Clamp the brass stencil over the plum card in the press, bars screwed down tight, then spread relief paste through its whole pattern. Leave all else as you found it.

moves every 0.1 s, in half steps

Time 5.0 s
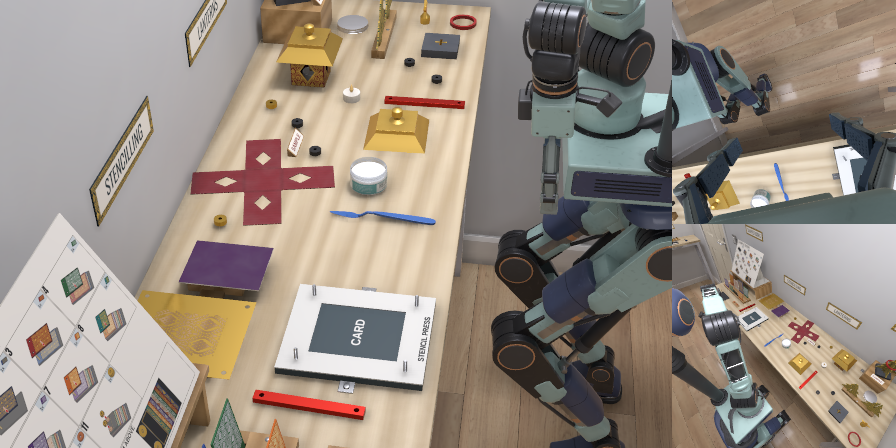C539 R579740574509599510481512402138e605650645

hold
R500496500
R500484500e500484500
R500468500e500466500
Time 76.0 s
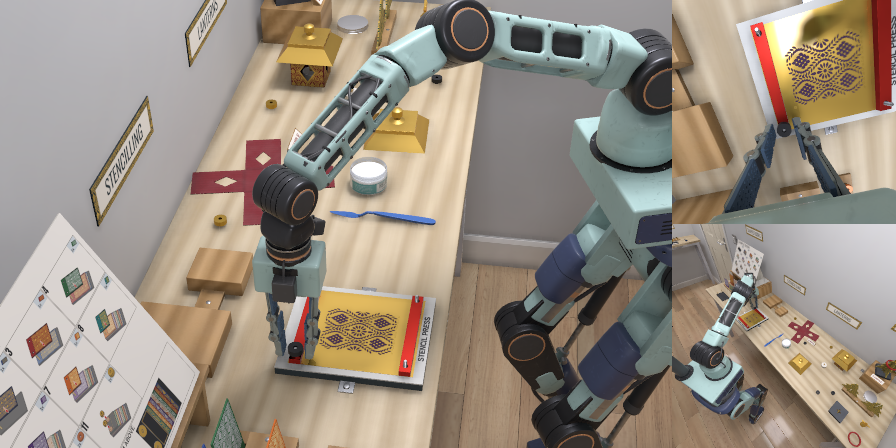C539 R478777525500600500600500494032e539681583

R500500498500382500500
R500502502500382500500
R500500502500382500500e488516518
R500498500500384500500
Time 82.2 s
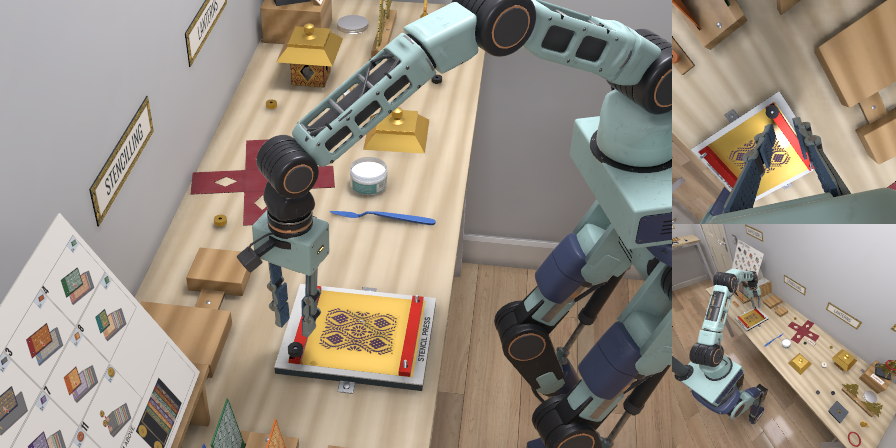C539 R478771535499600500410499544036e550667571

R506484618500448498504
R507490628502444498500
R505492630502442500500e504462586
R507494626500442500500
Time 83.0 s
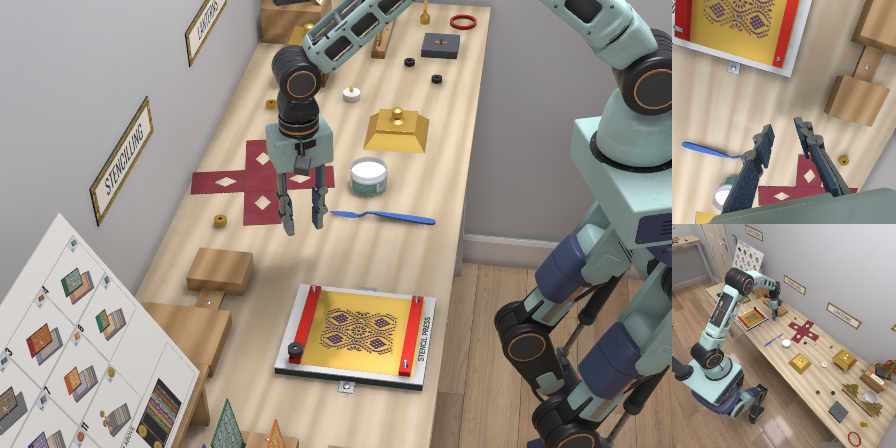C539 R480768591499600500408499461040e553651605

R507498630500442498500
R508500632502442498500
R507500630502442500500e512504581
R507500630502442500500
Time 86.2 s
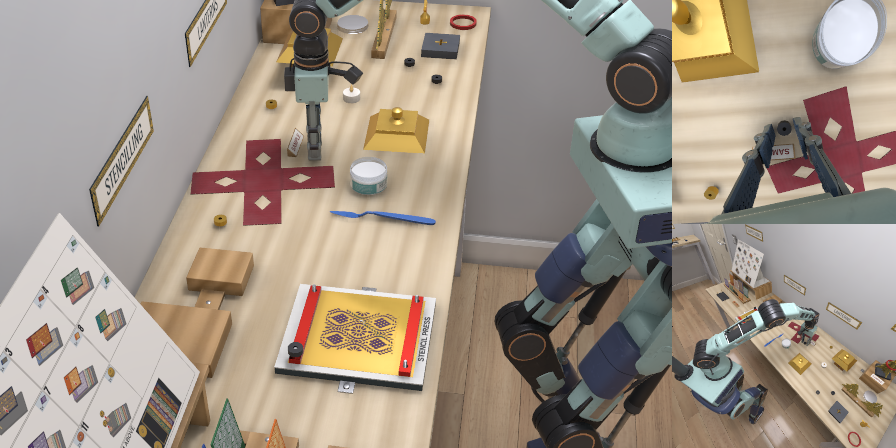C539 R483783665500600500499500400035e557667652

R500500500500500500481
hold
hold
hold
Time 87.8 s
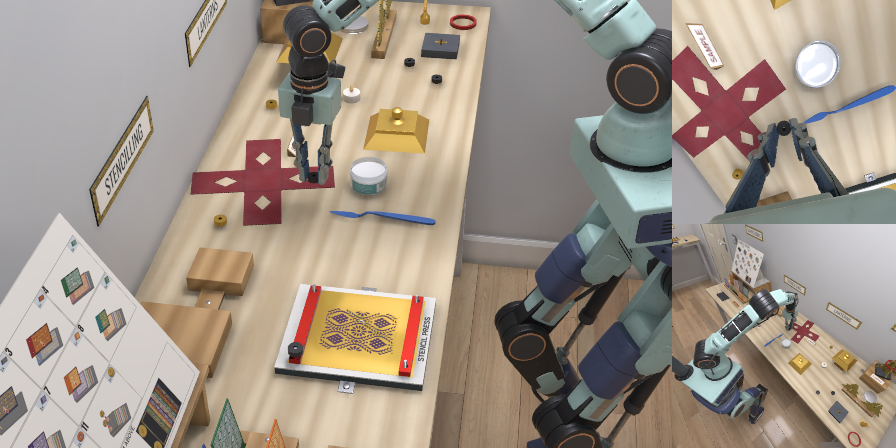C539 R484770623500600501597500477023e558658644

R499486391498404500500
R501486387498402500500e480514482
R499488389500406500500e475518479
R499490389500404500500e471520473
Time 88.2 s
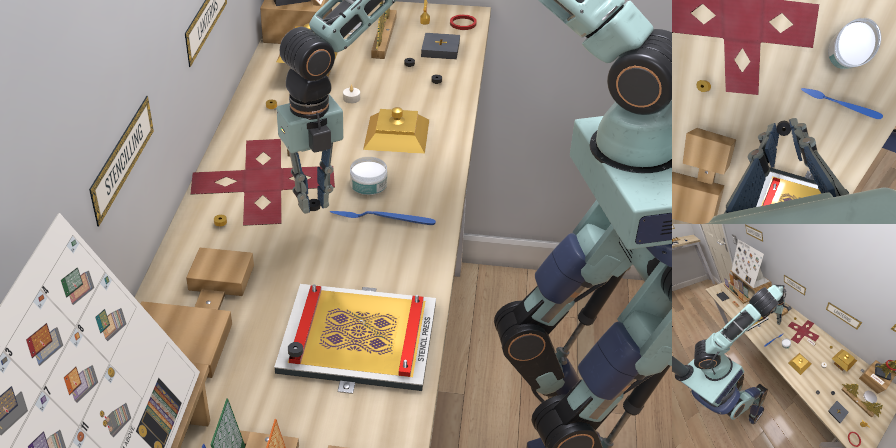C539 R484767599500600500588500548023e554660640

R499492387500402500500e466524468
R501494387500402500500e466526464
R501498389500404500500e463530460
R499502391498406500500e461536456
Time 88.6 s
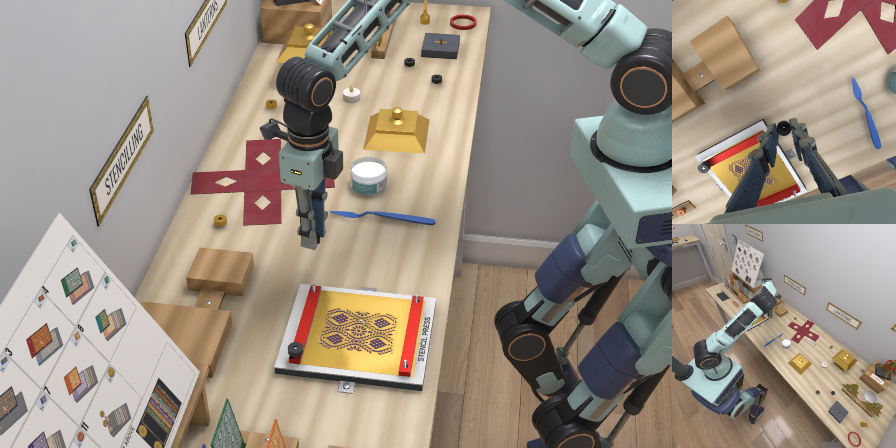C539 R485766574500600500532500595023e546666631

R499516403498412500500e465538458
R499526424500426502500e469538463
R501526456500452502500
R500522482498472500500
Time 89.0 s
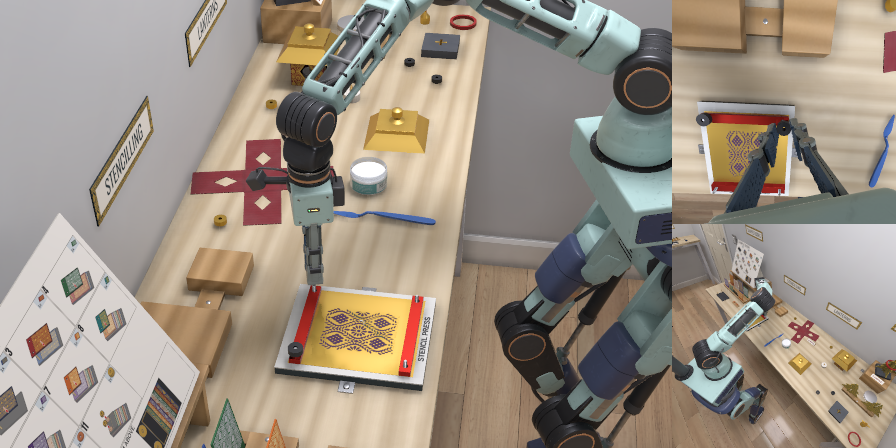C539 R485771560500600500484500599023e540674623

R500514496498486500500
R500506500500494500500
R500502500500498500500
hold
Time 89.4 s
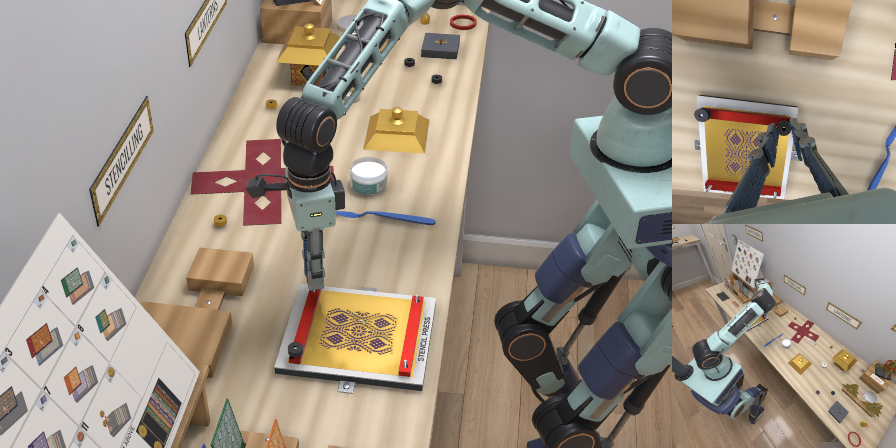C539 R485773560500600500480500598023e539675623

R500500502500500500500
hold
R500500500
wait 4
R500502500
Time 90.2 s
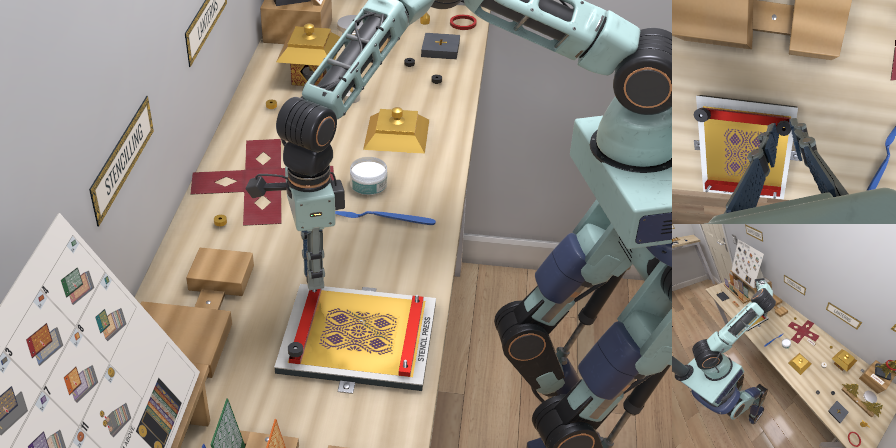C539 R485773560500600500480500598023e539675623

R500504500
R500508500
R500510500
R500510500
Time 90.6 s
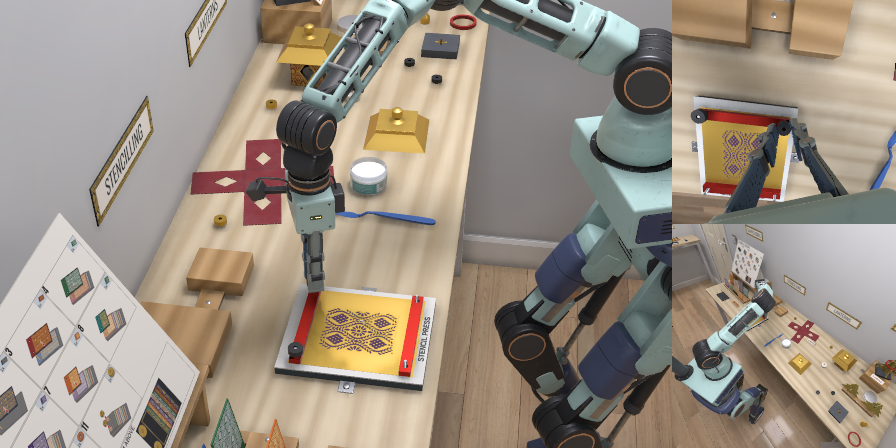C539 R485775560500600500480500598023e539676623

R500510500
R500512500
R500510500
hold
R500504500
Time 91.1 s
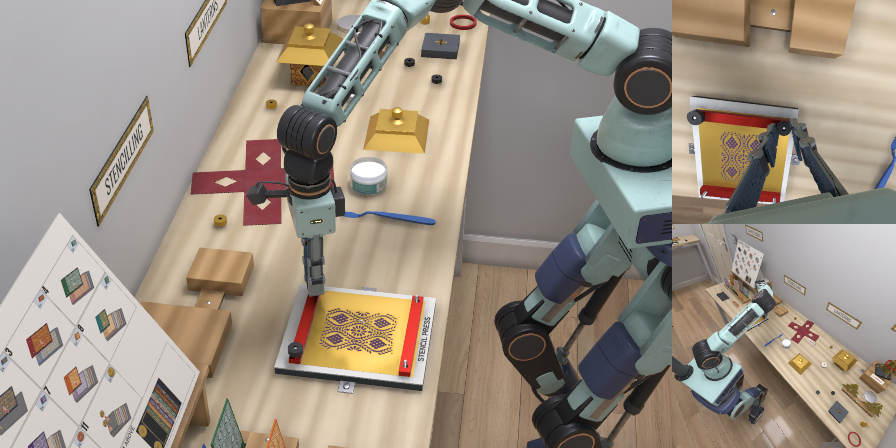C539 R485776560500600500480500598023e538677623

hold
hold
R500504500500550500504
R500504500500598500500
R500504500500616500500e506480481
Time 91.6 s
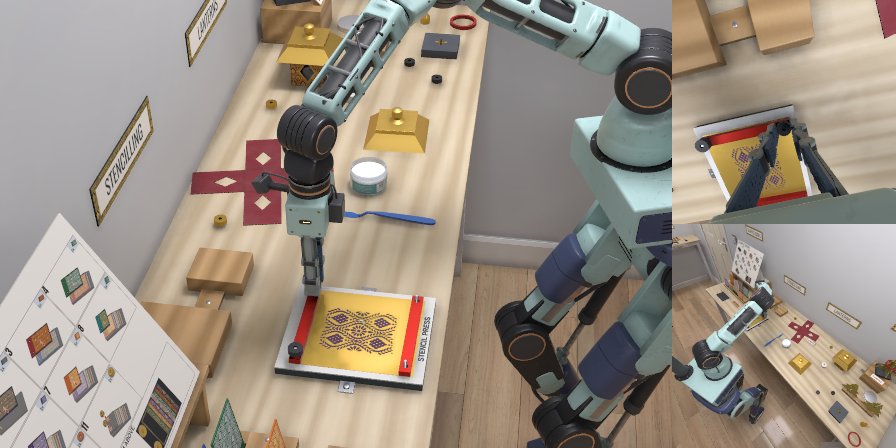C539 R485777560500600500526500597022e539674621

R500504500500620500500
R500504498500620500500
R500504498500618500500
R500504500500616500500e507480477
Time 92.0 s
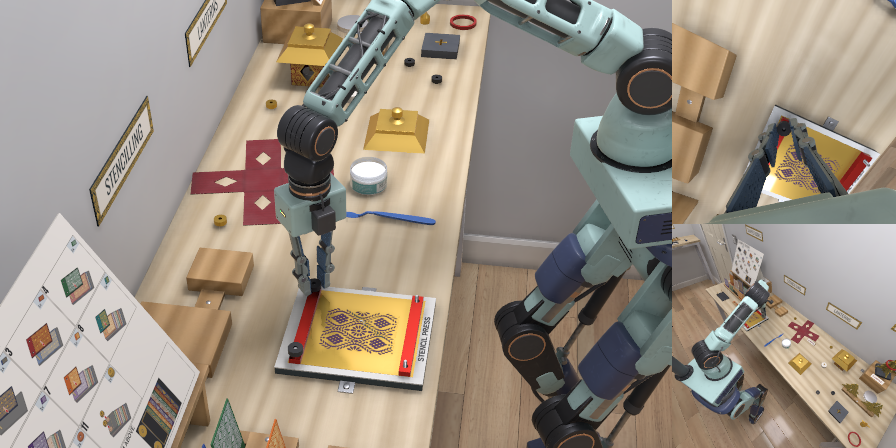C539 R485777560500600500592500540022e541669616

R500504500500618500500
R498504500498618500500
R498504500498620500500
R498502500500618500500
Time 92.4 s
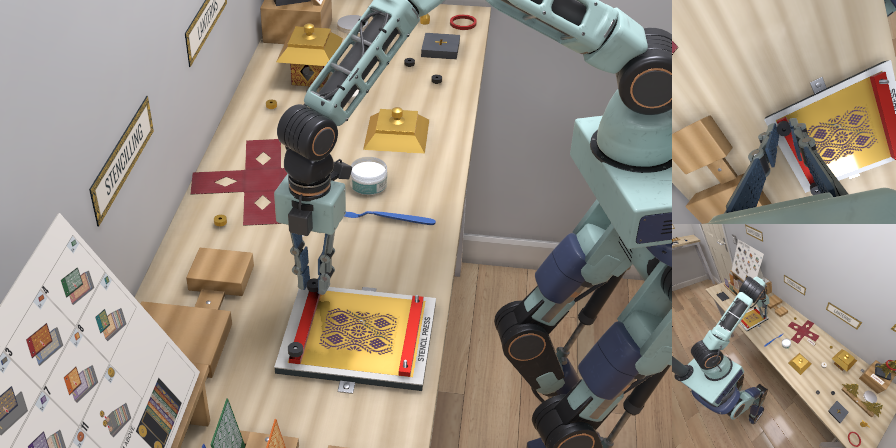C539 R485777560500600500588500453022e543664610

R498502500500618500500
R498502500500616500500e509486471
R498502500500620500500
R498502500500620500500
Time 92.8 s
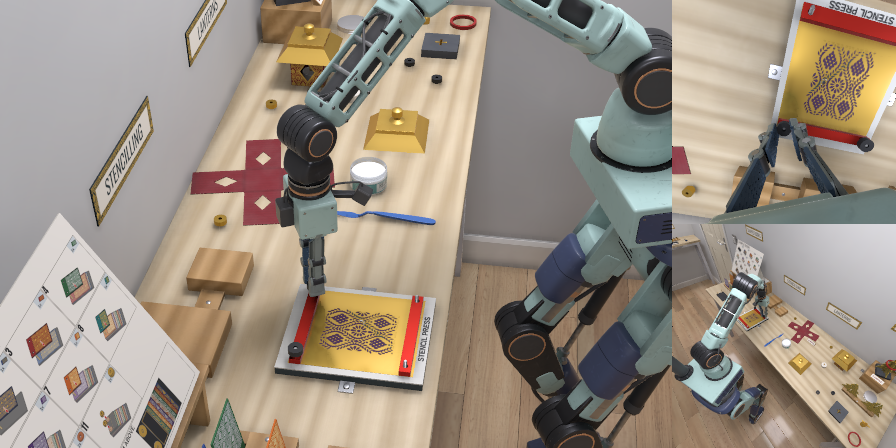C539 R485777560500600500520500402022e546660603

R498502500500618500500
R498502500500620500500
R500502502500616500500e511490473
R500502502500616502500
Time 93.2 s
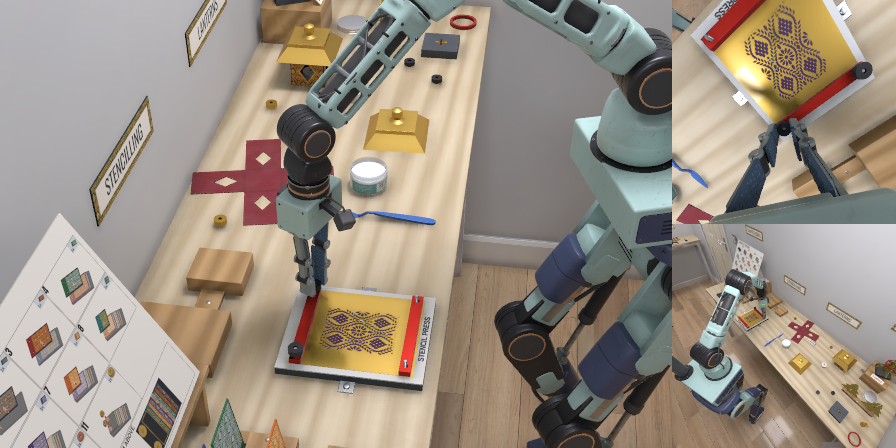C539 R485777560500600500436500423022e548658596

R500502502500620500500
R500502502500618500500
R500502500500618500500
R500502500500616500500
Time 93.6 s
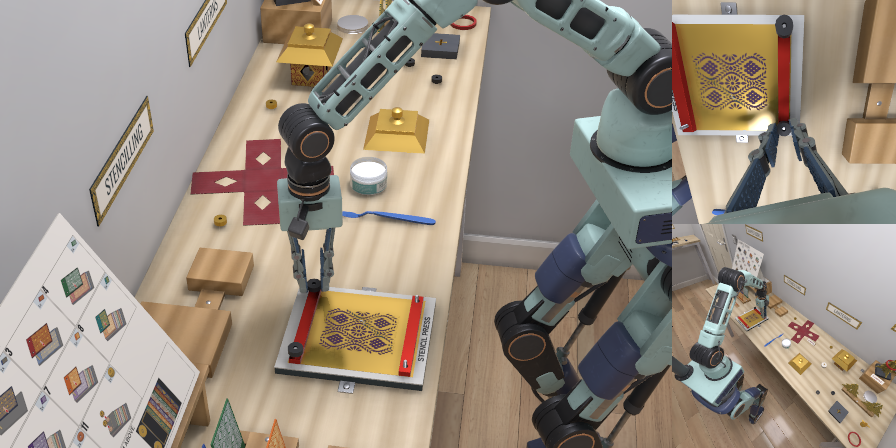C539 R485777560500600499400500503022e551656588

R500502500500608500510e511498471
R500502500502568500500
R500502500502524500500
hold
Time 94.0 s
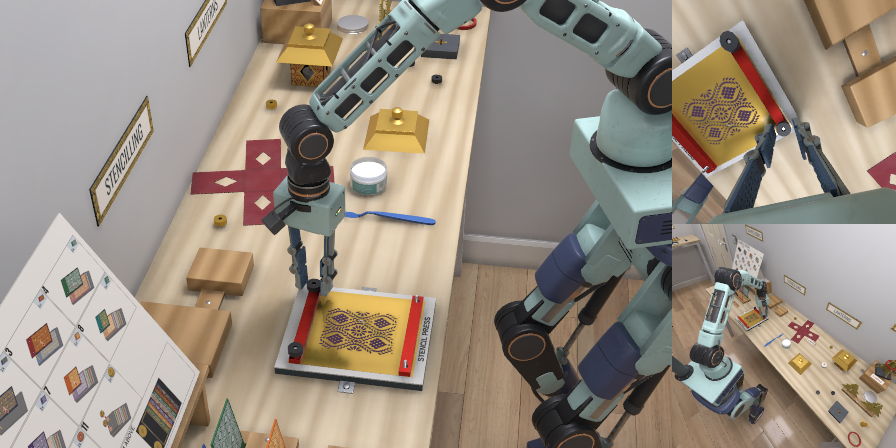C539 R485777560500600500410500543032e552656583

R500500500500492500500
R500500498500450500500
R500500498500406500500
R500500500500386500500
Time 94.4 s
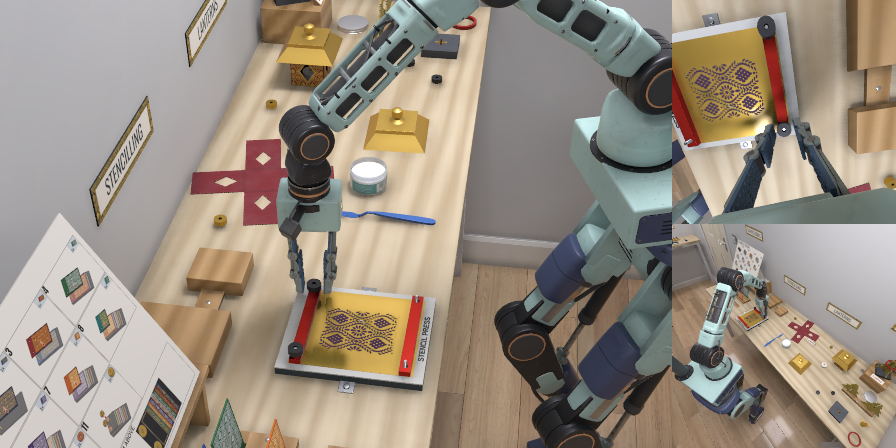C539 R485777560500600500400500497032e551656586

R500500500500382500500e487504542
R500500500500380500500
R498500502500382500500
R500500500500382500500
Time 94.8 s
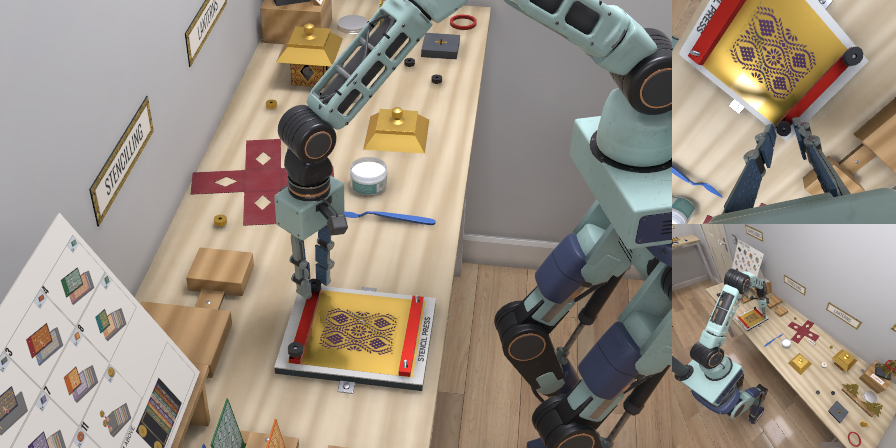C539 R485777560500600500440500420032e549658594

R500500500500382500500
R500500500500382500500
R500502500500382500500e487516540
R500502500500384500500
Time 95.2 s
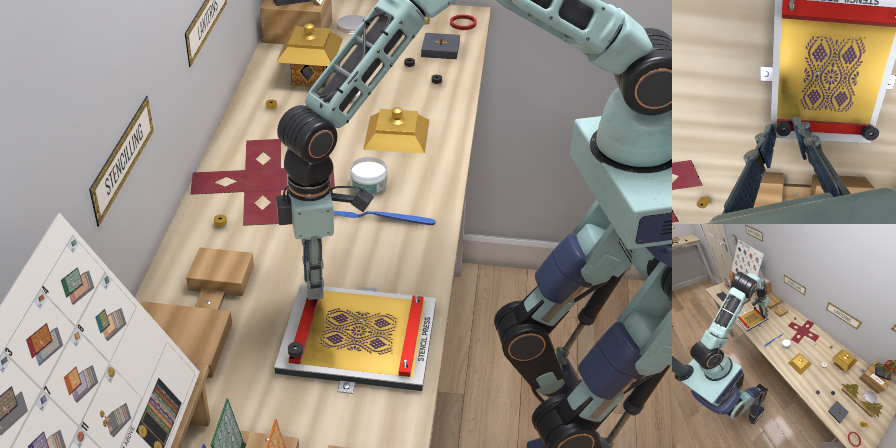C539 R485777560500600500524500403032e546660602

R500500500502384500500
R500500500502382500500
R502500500500382500500
R500500500500382500500e488522538
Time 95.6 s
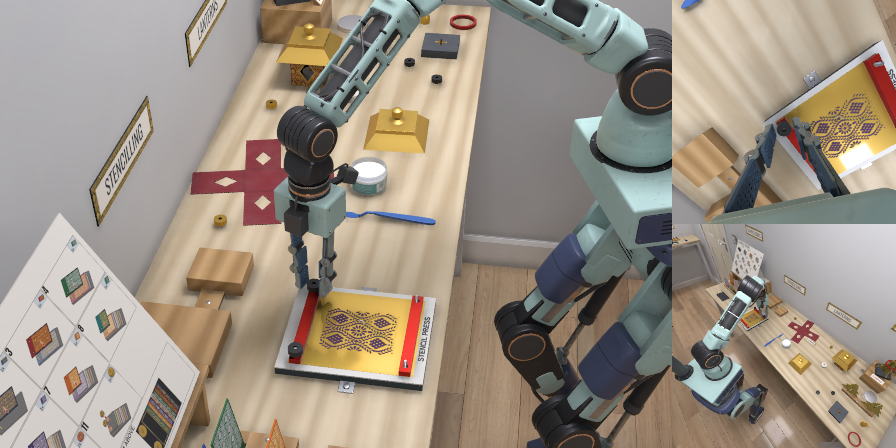C539 R485777560500600500591500458032e544663608

R500500500500382500500
R498502500500382500500
R500500500502384500500
R500500500502382500500
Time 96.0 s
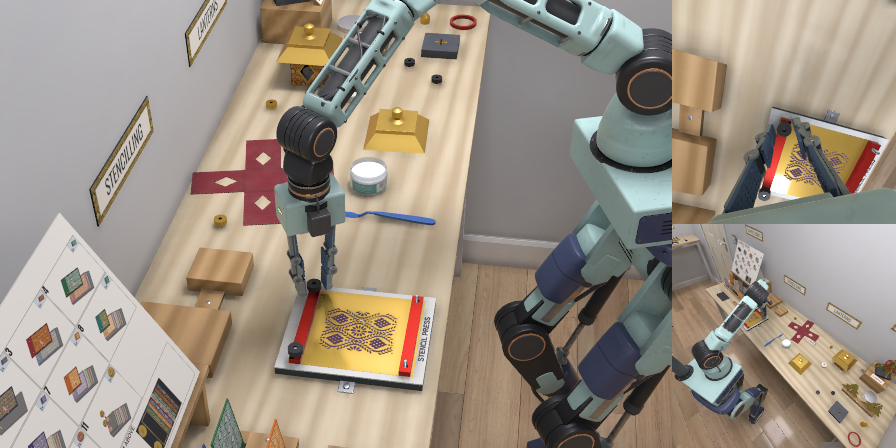C539 R485777560500600500589500545032e541668615

R500502500500384500500e489528529
R500502502500384500500
R500500500500390500485
R502500498500430500500
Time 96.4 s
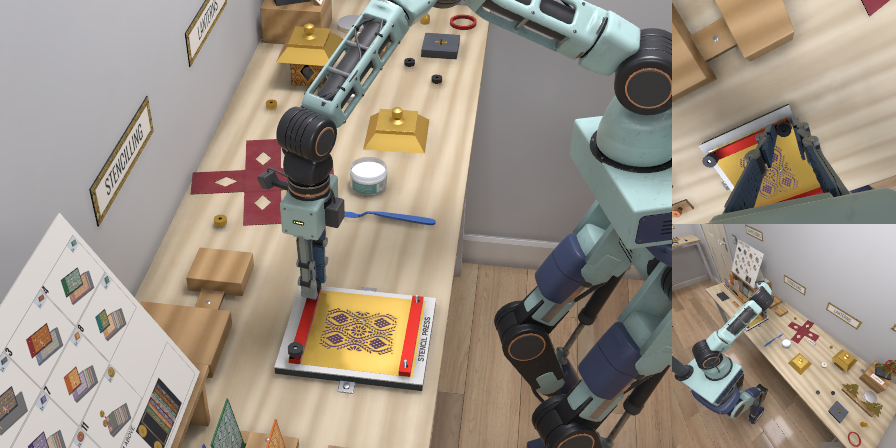C539 R485777560500600500529500596025e539674620

R500500500500476500500
hold
R500500500500510500500
R500500500500550500500e501492494
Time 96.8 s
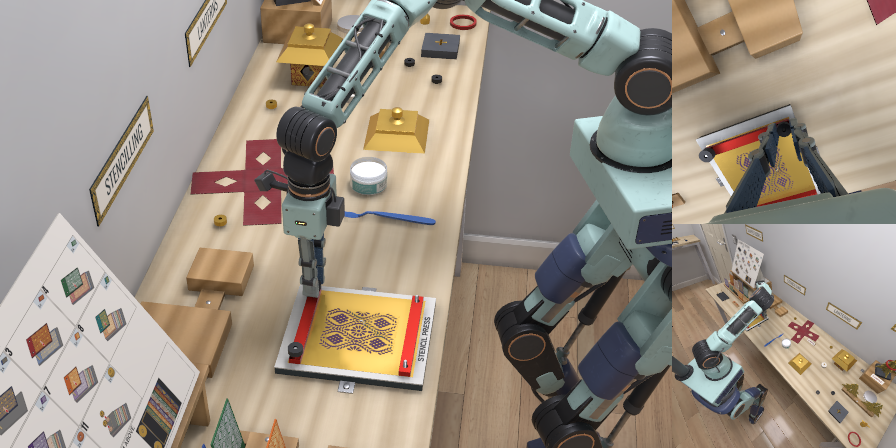C539 R485777560500600500531500595022e539674621

R500500500500594500500
R500500500500616500500
R500500500500618500500
R500500500500620500500e509478477
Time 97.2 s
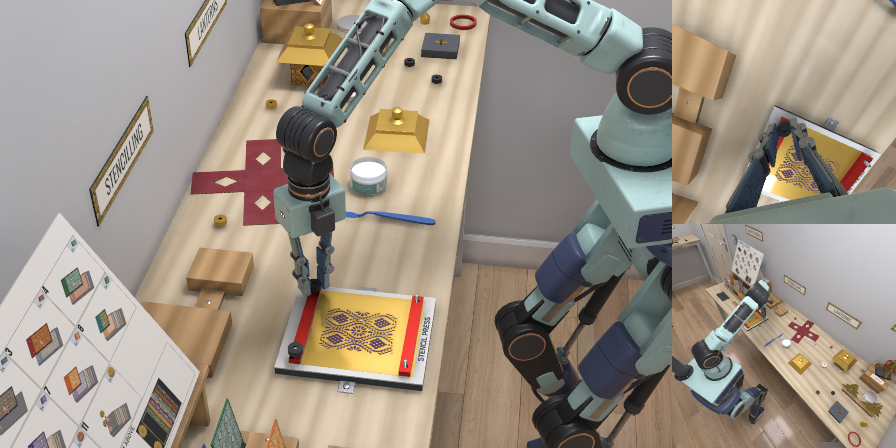C539 R485777560500600500592500539022e541669616

R500500500500618500500
R500500500500616500500
R500500500500618500500
R500500500500620500500
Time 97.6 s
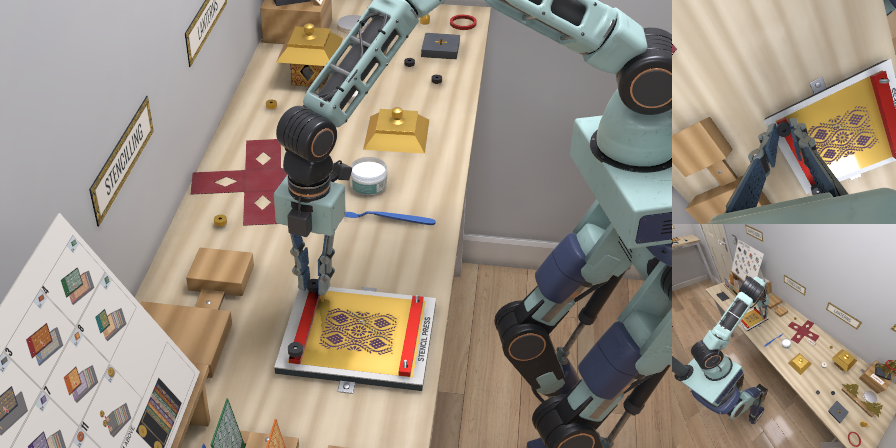C539 R485777560500600500593500463022e543664610

R500500500500616500500e511484473
R500500500500618500500
R500500500500618500500
R500500500500616500500
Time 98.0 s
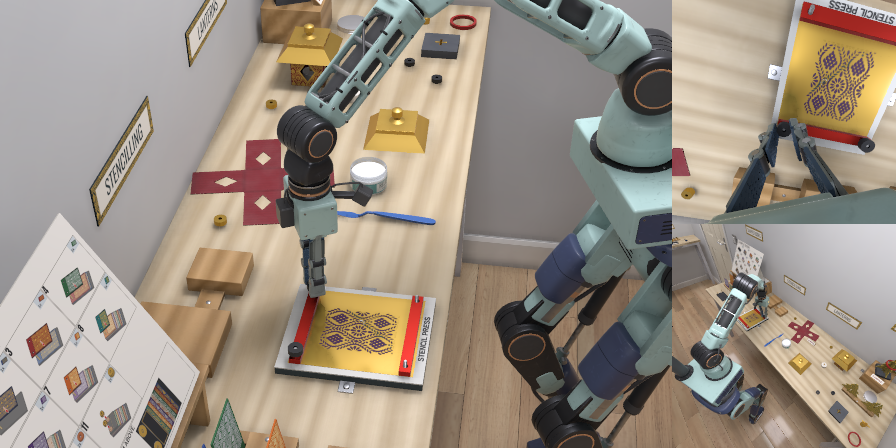C539 R485777560500600500529500404022e546661603

R498500500500616500500
R498500500500620500500e508488469
R498500500500618500500
R500500500500618500500
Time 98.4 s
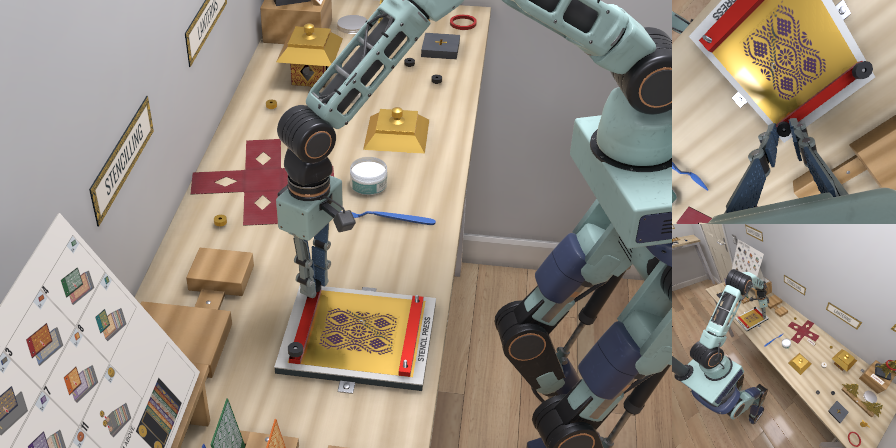C539 R485777560500600499435500424022e548658596

R500500500500616500500
R500500500502618500500
R500500500502618500500e512496466
R500500500500620500500
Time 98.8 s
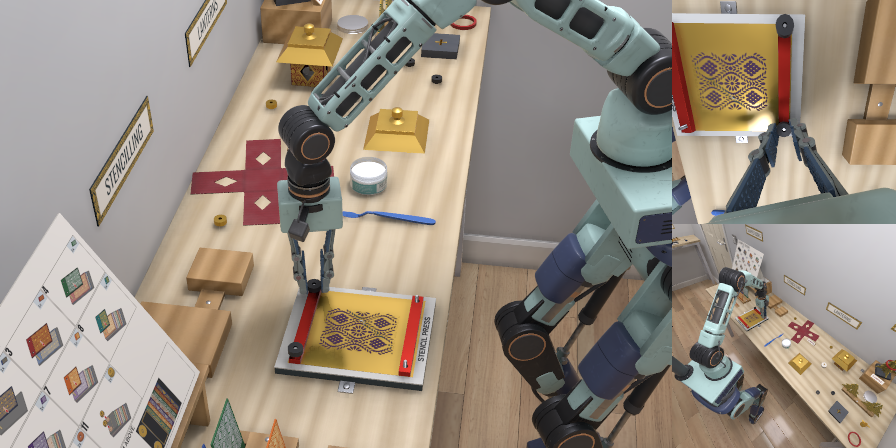C539 R485777560500600500400500503022e551657588

R500500502500610500510
R500500500502566500500
R500500500502524500500
hold
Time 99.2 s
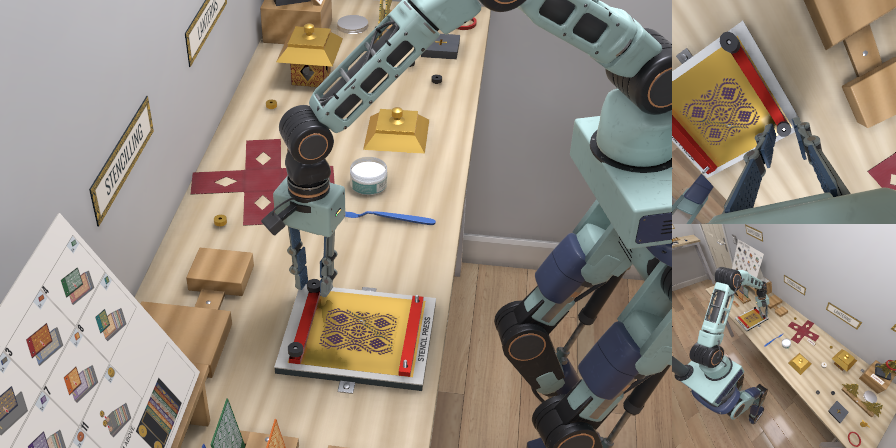C539 R485777560500600500410500543032e552656584

R500500500
hold
hold
R500500500500450500500
R500500500500400500500
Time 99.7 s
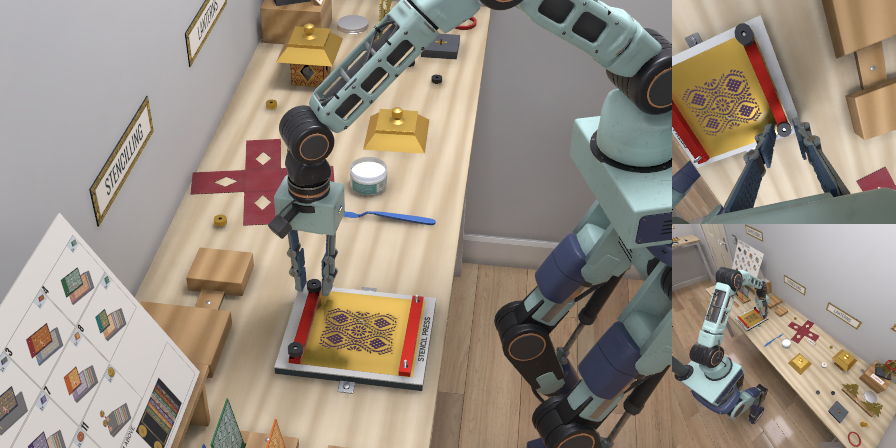C539 R485777560500600500402500518032e552656585

R500500502500384500500
R500500500500382500500e487504542
R500500500500384500500
R500500500500384500500
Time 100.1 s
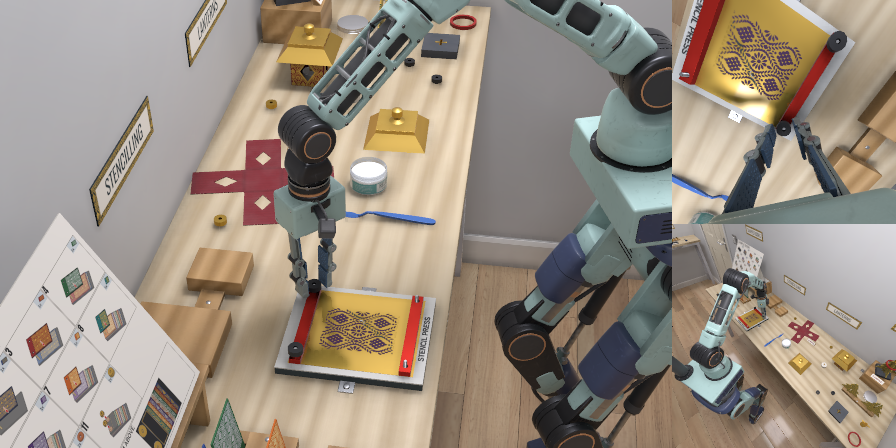C539 R485777560500600500424500435032e549657593

R500502500500384500500
R500502500500382500500
R500500502500384500500e486514538
R500500500500384500500
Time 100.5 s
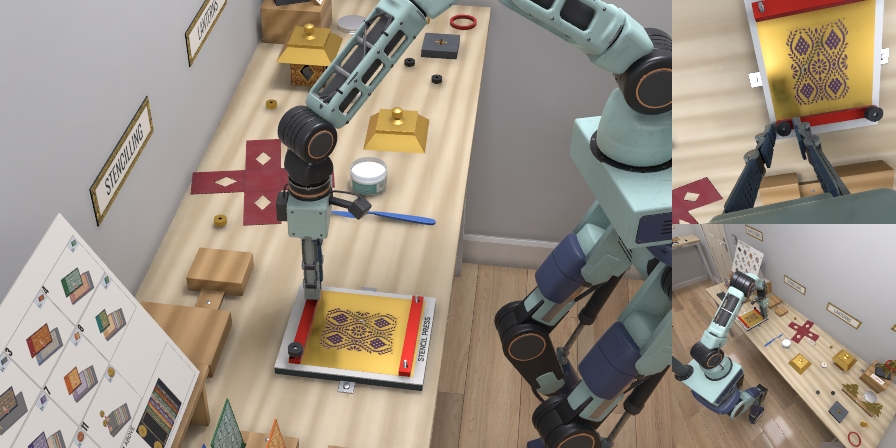C539 R485777560500600500502500400032e547659600

R500500500500382500500
R500500500502380500500
R500500500502380500500e488520534
R500502500500382500500
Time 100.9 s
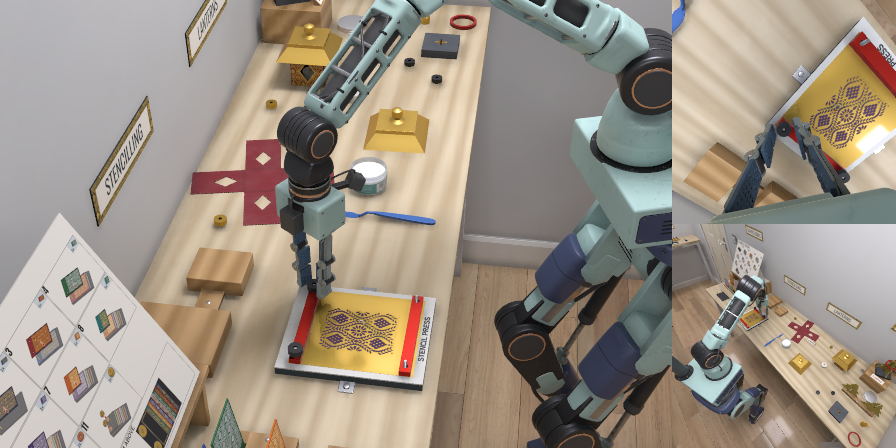C539 R485777560500600500580500440032e544663607

R500500500500382500500
R502500500500384500500
R500500498500382500500e488524532
R500502502502382500500
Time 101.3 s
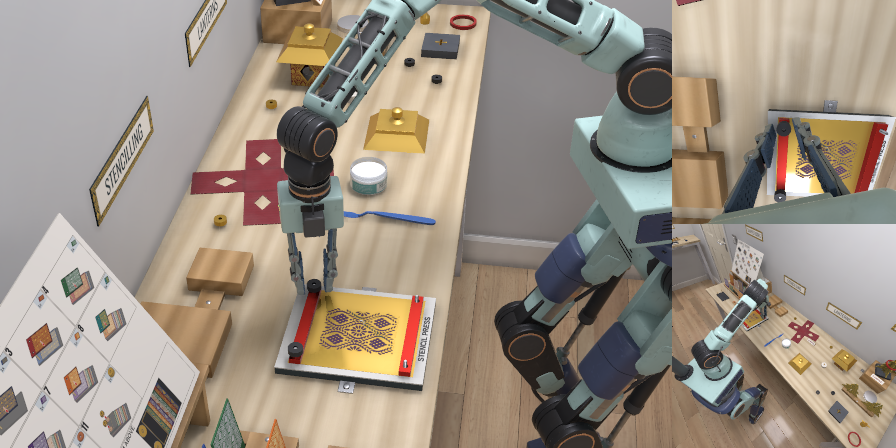C539 R485777560500600500597500523032e542667614

R500500500500384500500
R500500500500382500500e491528527
R498500500500382500500
R500500500500392500485
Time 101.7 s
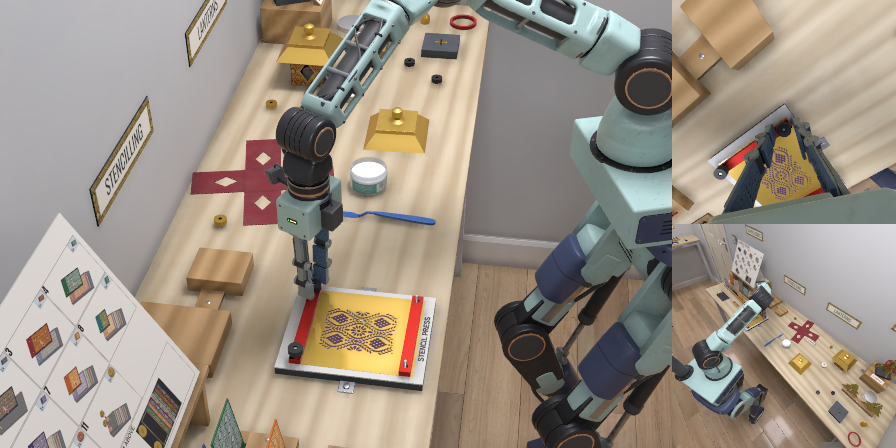C539 R485777560500600500544500590032e540673620

R500500500500430500500
hold
R500500500500496500500
R500500500500508500500
